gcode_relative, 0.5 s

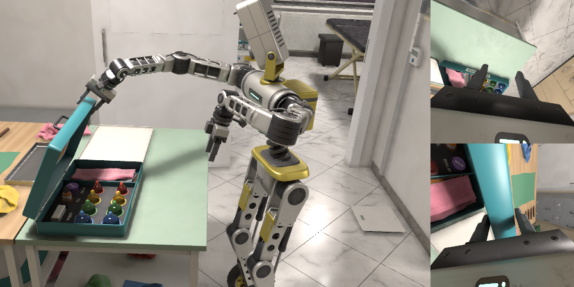R 728 -245 324, 63 -18 -75, 73 -20 66, 53. L 345 155 263, 26 -5 -97, 19 98 0, 60. Base. Camera 825 1424 955, -33 -84 -43, -94 34 5

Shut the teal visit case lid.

T1 G91 G1 X8.0 Y26.6 Z-0.6 A0.0 B0.1 C1.8 S53.4
T2 G91 G1 X-1.2 Y3.1 Z-0.2 A0.1 B0.0 C1.0 S60.3
M100 (base) 0.0 0.0 -1.6
